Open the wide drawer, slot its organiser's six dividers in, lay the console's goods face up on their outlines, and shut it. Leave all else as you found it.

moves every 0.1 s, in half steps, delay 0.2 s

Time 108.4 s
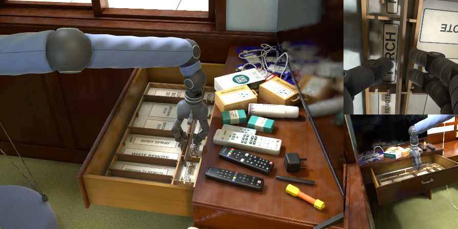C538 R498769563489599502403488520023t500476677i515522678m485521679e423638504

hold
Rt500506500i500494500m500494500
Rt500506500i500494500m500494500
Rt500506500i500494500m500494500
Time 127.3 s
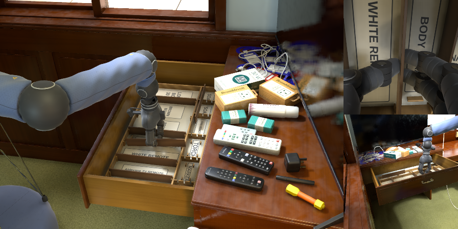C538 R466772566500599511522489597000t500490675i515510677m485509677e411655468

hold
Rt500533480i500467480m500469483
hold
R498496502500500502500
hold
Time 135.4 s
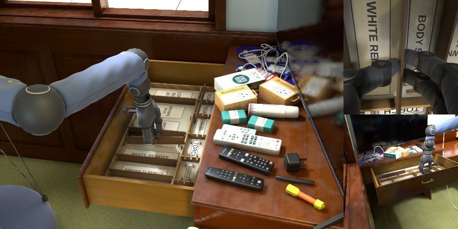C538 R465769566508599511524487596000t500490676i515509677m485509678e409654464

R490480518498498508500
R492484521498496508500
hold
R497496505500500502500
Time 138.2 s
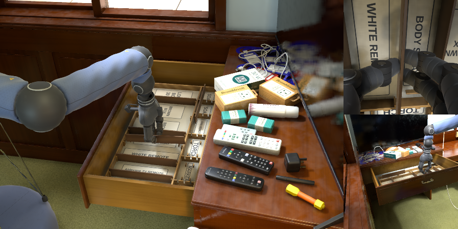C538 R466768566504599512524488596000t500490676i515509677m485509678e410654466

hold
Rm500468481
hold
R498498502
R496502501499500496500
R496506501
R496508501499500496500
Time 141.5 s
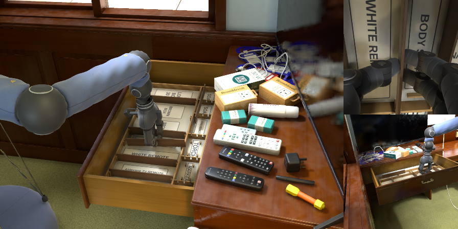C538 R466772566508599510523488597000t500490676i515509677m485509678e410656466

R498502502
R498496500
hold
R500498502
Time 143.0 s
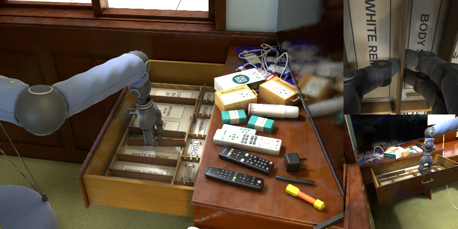C538 R466772566509599510523488597000t500490675i515509677m485509678e410656466

hold
hold
hold
R496486501500500500500
R491476502502500502500
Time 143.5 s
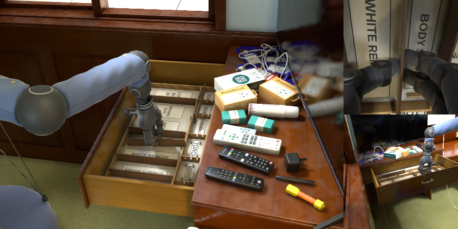C538 R466772566509599510523488597000t500490676i515509677m485509678e410656466

R491468502501500504500
R491468502501500506500
R492470509501500506500
R491474513
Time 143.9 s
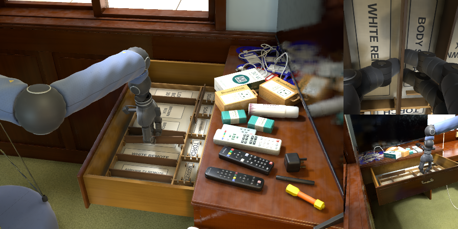C538 R465768566507599511523488597000t500490676i515509677m485509678e410655465

R491480516499498504500
R490484518499498506500
R493490515
hold
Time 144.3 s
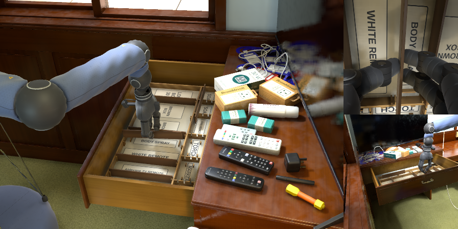C538 R463764568503599511522489597000t500490676i515509677m485509678e410653466

hold
hold
hold
R501504494500500508500e504486509
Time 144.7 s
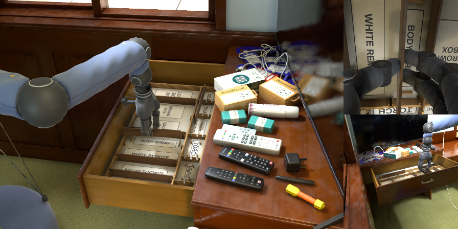C538 R463763570502599511522489597000t500490676i515509677m485509678e411652468

R503510486503500515500e505478515
R503512486503500515500e504488509
R500512492502500511500e504504509
R499508496
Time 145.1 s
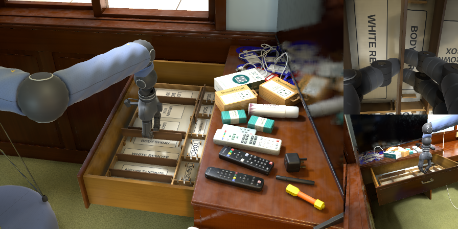C538 R463765568495599512523490597000t500490676i515509677m485509678e412649469

R498504500
Ri500469481m500467479
hold
hold
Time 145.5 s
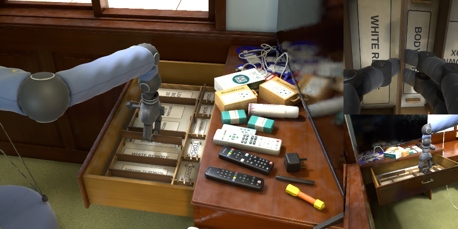C538 R463767567492599512524490597000t500490676i515509677m485509678e412649470

R500500502
R497504504
R497508504
R497508504
R500506502
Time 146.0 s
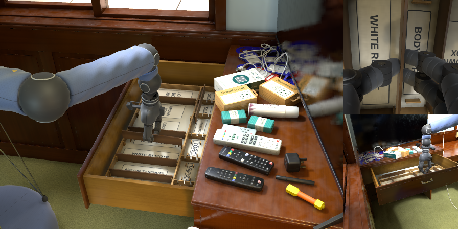C538 R463767567492599512524490597000t500490676i515509677m485509677e412650470

R502504500
R502502500
R502500500
R504498499
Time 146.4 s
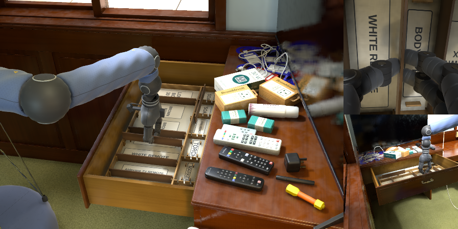C538 R463770567492599512524490597000t500490676i515509677m485509677e413651470

R498496502
hold
hold
hold
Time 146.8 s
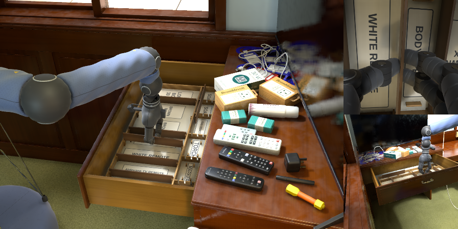C538 R464770567492599512524490597000t500490676i515509677m485509677e413652471

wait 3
R500496500500500502500
R502496498
R504498499
R504498499
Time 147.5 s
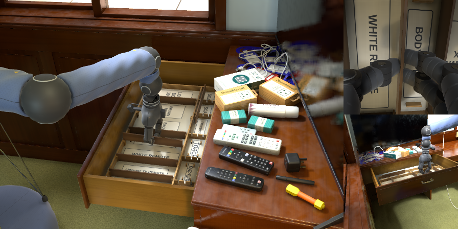C538 R464770567491599512524490597000t500490676i515509677m485509677e413651471

R498496502
hold
hold
hold
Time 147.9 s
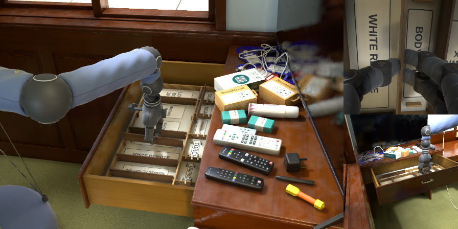C538 R464770567491599512524490597000t500490676i515509677m485509677e413652471

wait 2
R498498502498500498500
R498502502497500495500
R496506501497500493500
R496508501500500492500
R496508501499500494500
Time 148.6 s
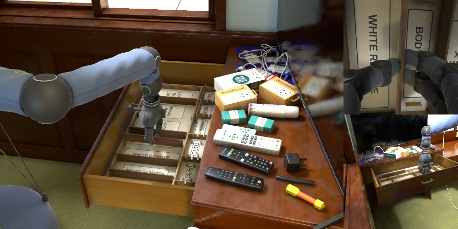C538 R464770567493599511523491597000t500490676i515509677m485509677e413652471

R496506501499500496500
hold
R498500502
R498500502
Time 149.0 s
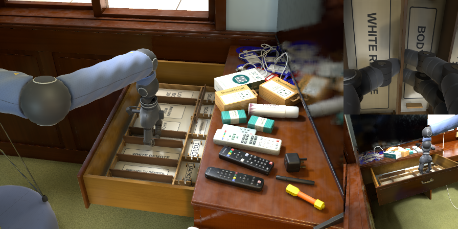C538 R464772567496599511523490597000t500490676i515509677m485509677e412653470

R498502502
R498502502
R498504502
R498506502
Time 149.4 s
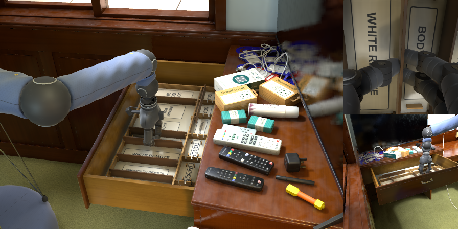C538 R464773567496599511523490597000t500490676i515509677m485509677e412653470

R498508502
R498508502500500498500
R498504502
R498500500
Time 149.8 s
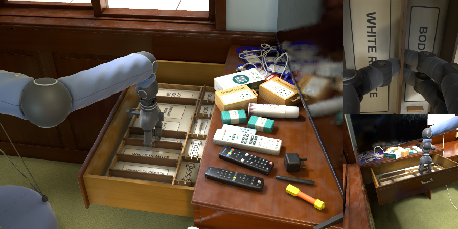C538 R464775567496599511523490597000t500490676i515509677m485509677e412654470

R498500502
R498502502
hold
R498498502
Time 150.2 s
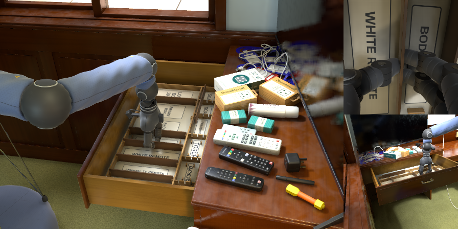C538 R464776567497599511523490597000t500490676i515509677m485509677e412655470

hold
hold
Ri500469482m500466478
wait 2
Rt500519491i500482492m500480490
Rt500502499i500498499m500498499
Rt500499500i500501500m500501500
Rt500498500i500502500m500502500
Rt500497500i500503500m500503500
Rt500494500i500506500m500507500
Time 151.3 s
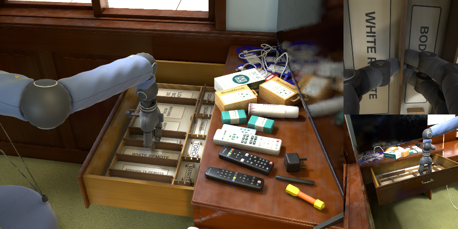C538 R463776567497599511523490597001t500488676i515511677m485511678e412655470

Rt500493500i500507500m500507500
Rt500495500i500505500m500505500
hold
R500496502
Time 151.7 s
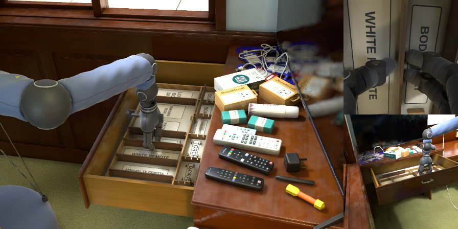C538 R463776567497599511523490597013t500481676i515517677m485517678e412655470

R500490502i500500501
R498476502
R498466502
R498460502
R498454502498498500500
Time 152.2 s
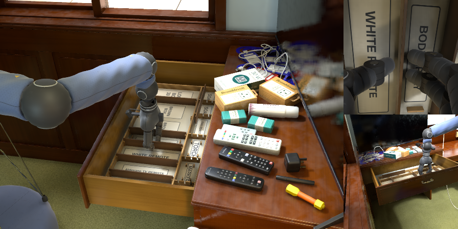C538 R464774567497599511523490597016t500480676i515518678m485518678e412654469

R500438502498494500500
R506432509500488500500t500497501i500503500m500503500e503452513
R518442522500478500500e511430535
R530462535498468500500e523444560
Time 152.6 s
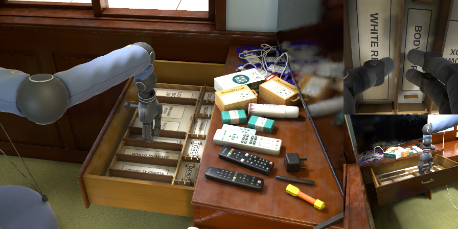C538 R464763567497599511520490597016t500480676i515518678m485519678e412646469

R538482544498464498500t500499500e527472569
R541496547498464498500
R542500545498464498500
R542498545498462498500
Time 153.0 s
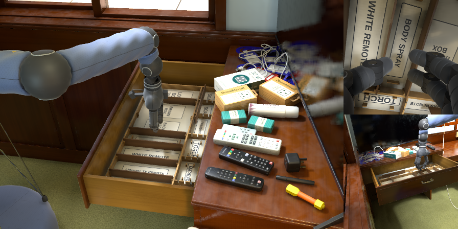C538 R469756573496599510501490600021t500477677i515521678m485521678e415638478

R543496548499462496500
R543496550499462496500
R541496547499462496500
R541498547498464498500
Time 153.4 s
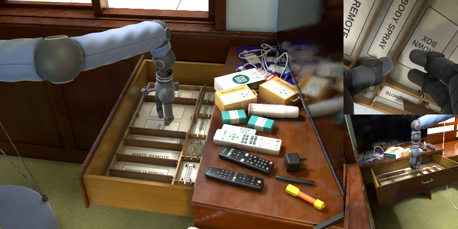C538 R479757584494600508471491595021t500477677i515521678m485521678e421636497

R541498547498464498500
R543498550499462496500
R543498548499462496500
R541496547499464496500
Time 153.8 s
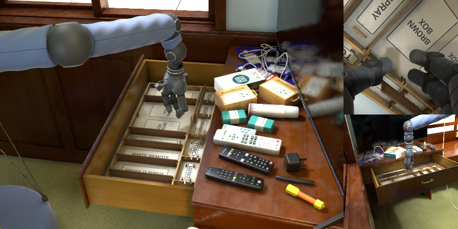C538 R487757593493600506449491586021t500477677i515521678m485521678e424635510

R541496547499464496500
R541496547499462496500
R541498547499462496500
R541498549499462496500
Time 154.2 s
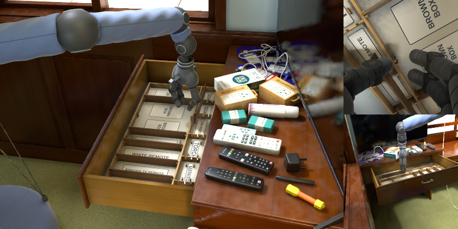C538 R496758603493600504428492569021t500477677i515521678m485521678e425635527

R541498549498464498500
R541496547498464498500
R541496547499464496500
R535498540499466496500
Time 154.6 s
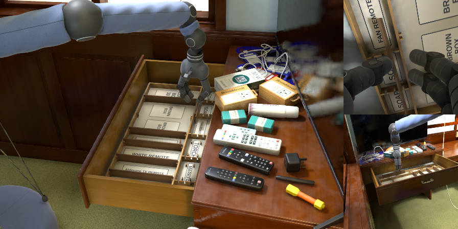C538 R505758613494600502412493547021t500477677i515521678m485521678e425636547

R521504527499474496500
R509506514498484498500e495532544
Rt500498500e496528530
R502500498500498500500t500496500
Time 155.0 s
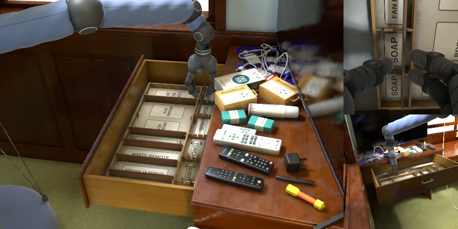C538 R512759621495600501403495525020t500479677i515521678m485521678e422641565

hold
Rt500494501
R498502498t500493501
R496510501499498504500t500492501
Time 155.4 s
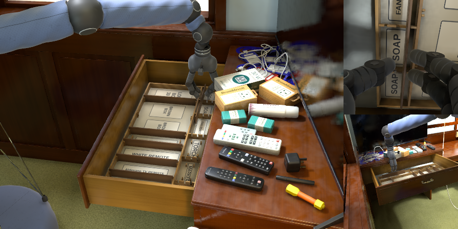C538 R513760622497600501403497522018t500481676i515521678m485521678e422641564

R491520502499498506500
R489526504t500494501
R489528504499500506500
R489526502t500499500
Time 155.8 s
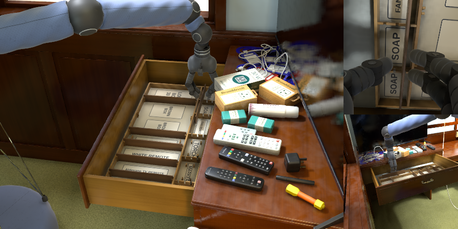C538 R512762623496600501402496521024t500475677i515521678m485521678e422644566

R489524502t500503500
R492520498
R494518499t500504500
hold
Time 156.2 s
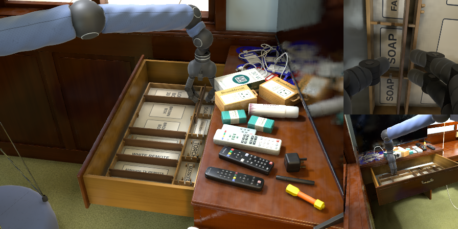C538 R511767623494600501403494522025t500473677i515521678m485521678e422647568

hold
hold
Rt500506500i500494500m500495500
hold
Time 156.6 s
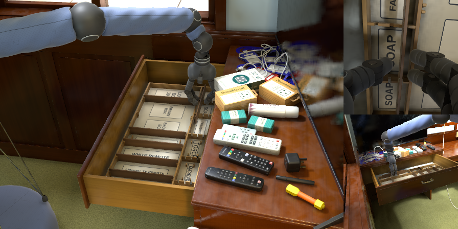C538 R511770623494600501403494522022t500477677i515521678m485521678e422649568

Rt500506500i500494500m500495500
Rt500506500i500494500m500495500
Rt500506500i500494500m500495500
Rt500506500i500494500m500495500
